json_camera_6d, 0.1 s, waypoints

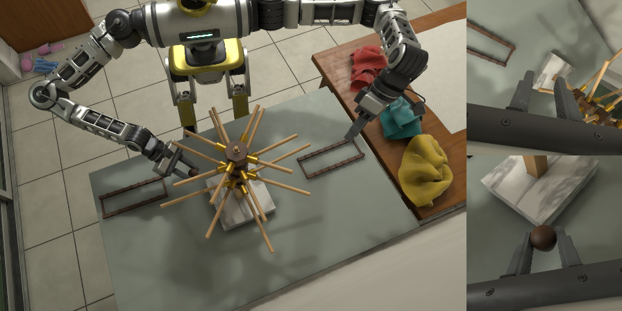R -133 60 1014, 73 52 44, -33 84 -44, 32. L 309 -57 794, -31 70 64, -63 35 -69, 30. Base. Camera 1005, -4 -42 -91
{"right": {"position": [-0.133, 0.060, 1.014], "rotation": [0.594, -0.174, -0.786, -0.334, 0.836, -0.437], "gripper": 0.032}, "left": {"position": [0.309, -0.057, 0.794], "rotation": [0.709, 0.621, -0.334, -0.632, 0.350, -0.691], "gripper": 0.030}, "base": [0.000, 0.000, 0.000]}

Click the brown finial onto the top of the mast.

{"right": {"position": [-0.181, 0.137, 0.950], "rotation": [0.665, -0.321, -0.674, -0.258, 0.749, -0.610], "gripper": 0.000}, "left": {"position": [0.308, -0.057, 0.793], "rotation": [0.709, 0.621, -0.334, -0.632, 0.350, -0.691], "gripper": 0.030}, "base": [0.001, 0.000, 0.000]}
